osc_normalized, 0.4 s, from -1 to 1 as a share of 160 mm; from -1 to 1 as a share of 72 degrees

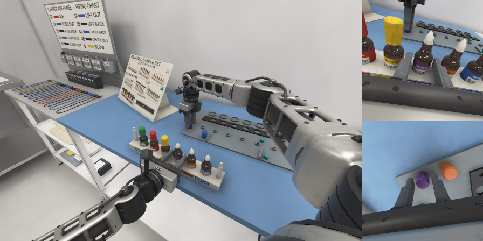R 558 -406 35, 0 0 -100, 31 -95 0, 34. L 410 -239 46, 42 -89 -17, -90 -43 0, 41. Base. Camera 114 -50 421, 69 -47 -55, -57 -82 0

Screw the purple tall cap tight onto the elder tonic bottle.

[0.000, 0.000, -0.007, 0.000, 0.000, 0.000, 1.00, 0.000, 0.000, 0.000, 0.000, 0.000, 0.000, 0.99, 0.000, 0.000, 0.000]
